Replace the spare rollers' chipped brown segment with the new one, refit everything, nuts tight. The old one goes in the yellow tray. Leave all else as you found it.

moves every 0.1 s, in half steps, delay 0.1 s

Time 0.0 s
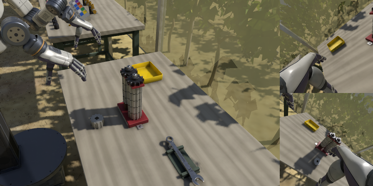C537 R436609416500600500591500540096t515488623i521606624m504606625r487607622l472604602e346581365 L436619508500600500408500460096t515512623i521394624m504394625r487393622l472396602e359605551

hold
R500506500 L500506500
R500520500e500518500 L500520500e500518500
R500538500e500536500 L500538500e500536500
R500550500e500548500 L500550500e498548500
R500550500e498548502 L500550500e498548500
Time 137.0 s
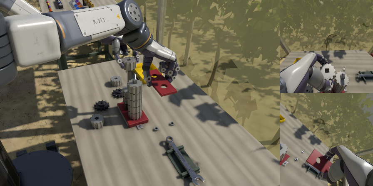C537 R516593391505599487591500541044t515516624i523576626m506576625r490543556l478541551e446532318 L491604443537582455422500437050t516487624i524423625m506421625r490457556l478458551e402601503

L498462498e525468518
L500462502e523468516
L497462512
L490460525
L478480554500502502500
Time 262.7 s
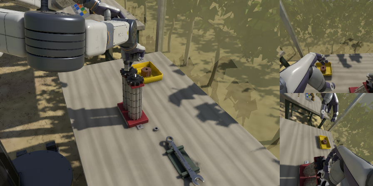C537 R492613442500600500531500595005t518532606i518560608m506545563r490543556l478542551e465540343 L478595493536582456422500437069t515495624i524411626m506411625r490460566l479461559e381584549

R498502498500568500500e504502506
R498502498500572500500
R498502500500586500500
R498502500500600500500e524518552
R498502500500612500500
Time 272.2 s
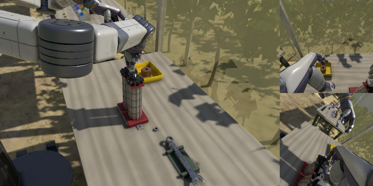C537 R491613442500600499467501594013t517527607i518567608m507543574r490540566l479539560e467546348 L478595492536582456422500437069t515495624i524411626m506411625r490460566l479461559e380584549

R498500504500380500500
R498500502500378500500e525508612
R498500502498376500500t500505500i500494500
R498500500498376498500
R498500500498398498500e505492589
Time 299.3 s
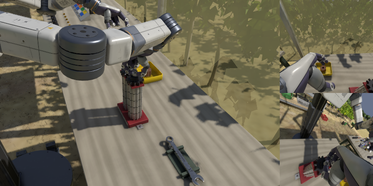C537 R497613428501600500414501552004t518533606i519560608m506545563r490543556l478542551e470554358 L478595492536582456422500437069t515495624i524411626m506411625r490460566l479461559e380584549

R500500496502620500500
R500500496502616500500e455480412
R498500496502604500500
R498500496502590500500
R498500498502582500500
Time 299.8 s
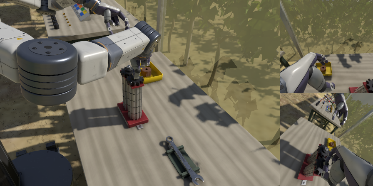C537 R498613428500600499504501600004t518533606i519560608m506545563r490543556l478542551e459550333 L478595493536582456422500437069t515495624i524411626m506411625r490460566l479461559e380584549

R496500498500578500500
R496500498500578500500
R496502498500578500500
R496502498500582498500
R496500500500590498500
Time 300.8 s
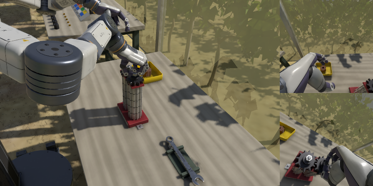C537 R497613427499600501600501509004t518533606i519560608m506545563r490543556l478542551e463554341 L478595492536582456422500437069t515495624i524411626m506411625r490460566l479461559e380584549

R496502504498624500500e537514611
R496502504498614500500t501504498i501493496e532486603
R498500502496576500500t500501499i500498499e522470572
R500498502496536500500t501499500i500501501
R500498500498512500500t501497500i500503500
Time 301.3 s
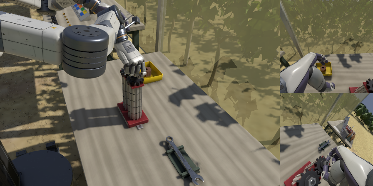C537 R496613427500600501565501424004t518533606i519560608m506545563r490543556l478542551e472555365 L478595493536582456422500437069t515495624i524411626m506411625r490460566l479461559e381584549

R500500500500496500500t500495500i500505500
R502500500500454500500t499493501i499506499m500499505r500498503l500498504e495482465
R504500498500408500500t499497500m500499506l500499503
R502498498500382500500i499502500m500500506r500498507l501498506e475468406
R500500496500376500500m500500506r500500504l500499503
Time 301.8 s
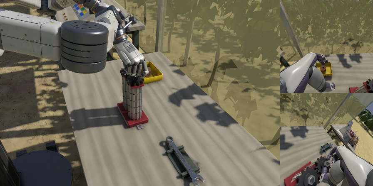C537 R497613427500600500588500452014t518526607i518567607m506544568r490541559l478541554e470550355 L478595493536582455422500437069t515495624i524411626m506411625r490460566l479461559e380584549

R502498498502376500500m500500505r500499503l500500503
R502500500502378500500m500499504r500500502l500500502e452482402
R502498502502386500500
R502500502502396500500m500500501r500500502
R502498500502406500500r500500502l501500501
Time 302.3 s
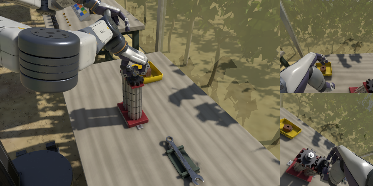C537 R497613427499600499587501549013t518527606i518567608m506543574r490541564l478540558e460546334 L478595493536582456422500437069t515495624i524411626m506411625r490460566l479461559e380584549

R504500500502416500500e488482479
R504498502502424500500
R504498502502430500500l500499501
R502500502502430500500
R502500500502428498500
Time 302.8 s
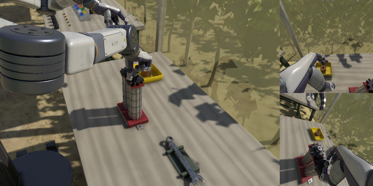C537 R497613428500600499542501591013t518527606i518567608m506544574r490541565l479539559e459543332 L478595493536582456422500437069t515495624i524411626m506411625r490460566l479461559e380584549

R500500502500426500500e512538521
R500500504500416500500e519556536
R498502504500402500500
R498500502502390500500
R498498504502382500500
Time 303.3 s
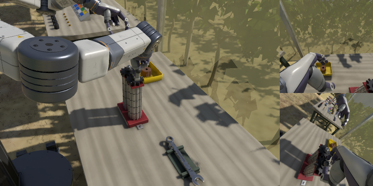C537 R497613428500600499475501597013t518527606i518567608m506544574r490541566l479539560e462552339 L478595492536582456422500437069t515495624i524411626m506411625r490460566l479461559e380584549

R498500502500378500500
R498500502498376500500e541494616
R498500502498378500500t500505500i500495500
R498498502498378498500e524478602
R498500500498402498500i501495500
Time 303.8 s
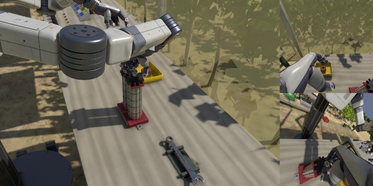C537 R497613429500600501404499528012t518528606i518566608m506544574r490541566l479539560e472554364 L478595493536582456422500437069t515495624i524411626m506411625r490460566l479461559e380584549

R500498498498446500500t500498500i501495500
Ri501495500
Ri500495500
R502500498498500498500t500501499i500499499
Rt500505498i500497497m500500499r500500499l500501499
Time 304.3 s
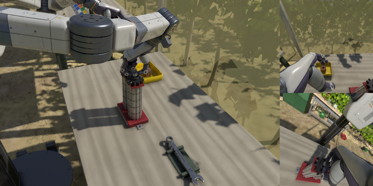C537 R496613428499600501401499484008t518528607i518559609m506544574r490541566l479539560e473552373 L478595493536582456422500437069t515495624i524411626m506411625r490460566l479461559e381584549

Rt500507498i501494496m500500497r500500497l501500497
Rt500507498i501493496l501501497
R502500500500504500500t501506498i502491496m500500497r500500497
R502502500500538500500t501506498m500500497r500500497l501500498
R502502500500582500500m500500497l500500498e489506437
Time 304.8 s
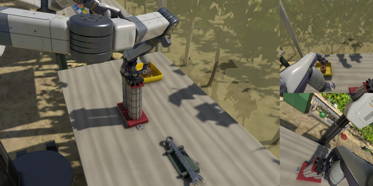C537 R497613428500600500401500485005t518532606i518560608m506544571r490541563l479540557e473552373 L478595493536582456422500437069t515495624i524411626m506411625r490460566l479461559e381584549

R502502498500612500500m500500497r500500497l500500498
R502502496500622500500m500500497r500500497l500500498
R502502496500624500500e465498387
R502502496500622500500m500500497r500501497l500501498
R500502496500622500500
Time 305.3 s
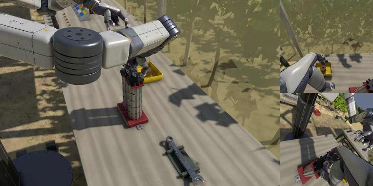C537 R497613429500600499425501566004t518532606i519560608m506544566r491540559l479540554e469554353 L478595493536582456422500437069t515495624i524411626m506411625r490460566l479461559e380584549

R500502496502620500500e457476412
R498502496502606500500m500501498r499501499l500501499
R498502496502588498500
R498504498500578498500e480476468
R496502498500574500500
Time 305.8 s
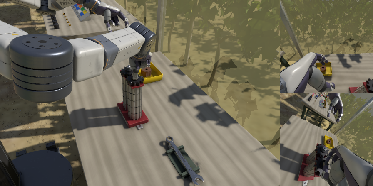C537 R498613428500600500509500600005t518532606i519560609m506545563r490542556l478541552e460548334 L478595493536582456422500437069t515495624i524411626m506411625r490460566l479461559e380584549

R496502498500572500500e496476494
R496504498500572500500
R496504498500574500500
R496504498500582500500
R496502500498592500500
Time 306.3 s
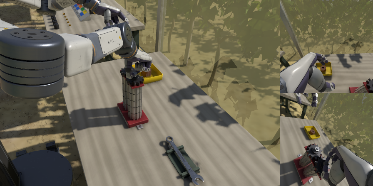C537 R498613427500600500565500576005t518532606i519560609m506545563r490542556l478541551e458545332 L478595493536582456422500437069t515495624i524411626m506411625r490460566l479461559e380584549

R496502500498602500500e534512553
R496502500498612500500
R496502502498618498500
R496504502498622500500e546520606
R496502502498624500500
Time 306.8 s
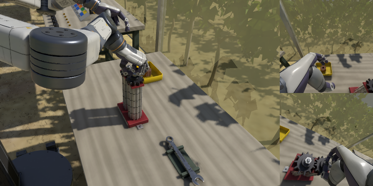C537 R497613427500600501599500487005t518532606i519560609m506545563r490542556l478541551e468550350 L478595492536582456422500437069t515495624i524411626m506411625r490460566l479461559e380584549

R496502502498622500500e532508607
R496502504498598500500t500503499i501495498e523488588
R498502502498554500500t499500500i500499500e514474555
R500502502498520502500t500497500i500502500
R500502500498506502500t500495502i499504500e503484512
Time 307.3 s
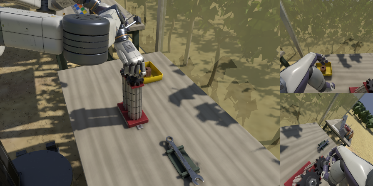C537 R496613427500600501563500423005t518532606i519560609m506545563r490542556l478541551e473549366 L478595493536582456422500437069t515495624i524411626m506411625r490460566l479461559e380584549

R500502500498476500500t500493501i499507499m500499503r500499502l500499502e499478488
R502500500500428500500t500497500m500499507r500497503l500499504
R502500498500390500500i499503499m500498507r500499506l500499503
R502498496500378500500i499500500m500499507l501498503
R502498496500376500500m500500505r500499503l501498503
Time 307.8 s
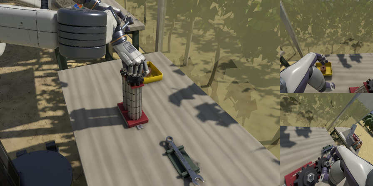C537 R497614428499600500588500452014t518526607i518568608m506543569r490540560l478540555e471544359 L478595493536582455422500437069t515495624i524411626m506411625r490460566l479461559e380584549

R502500500502378500500t499501500r500500502l501499503
R502498502502380498500r500500502e453488408 Le500500502
R502498502502390498500r500501503l501500502
R502498500502400500500m500500501r500500502l500500502
R502500500502414500500r500500502
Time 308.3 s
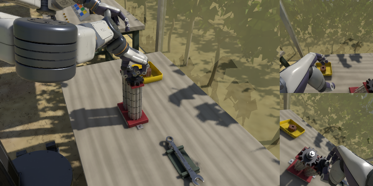C537 R497613427500600499583501556012t517527607i517567608m506543574r490540565l479539559e460541334 L478595493536582456422500437069t515495624i524411626m506411625r490460566l479461559e380584549

R502500500502424500500e491484489
R502498502502432500500
R504498502502434500500
R502498502500434500500
R502500502500432500500e509538509
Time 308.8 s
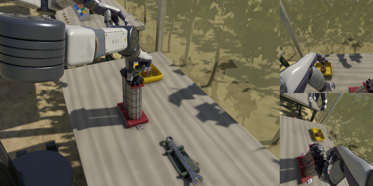C537 R498613427500600499534501594012t517528607i517567608m506543574r490540566l478539560e460539334 L478595493536582456422500437069t515495624i524411626m506411625r490460566l479461559e381584549

R500500502500430500500e507556513
R500502502502420500500e514566525
R498500502502404500500
R498500504502390500500
R498500504500382500500
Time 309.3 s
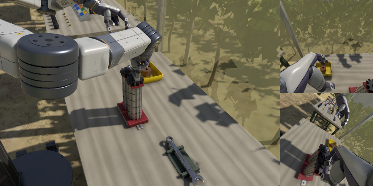C537 R497613428500600500466500594012t517528607i517567608m506543574r490540566l478539560e465552343 L478595492536582456422500437069t515495624i524411626m506411625r490460566l479461559e381584549

R498500504500378500500
R498502502500376500500e539496613
R498500502498378498500t501505500i501495500
R498498500498378498500e522480602
R498498500498402498500i501495500
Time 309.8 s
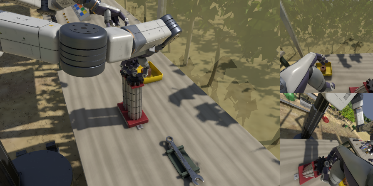C537 R497614428500600501404499528011t517528607i517566608m506543574r490540566l478539560e472553364 L478595493536582456422500437069t515495624i524411626m506411625r490460566l479461559e381584549

R500498500498446500500t500498499i501495499
Ri500495500
Ri500495500
R502500498498500498500t500501499i500499499
Rt500505498i501497497m500500498r500500498l501501498
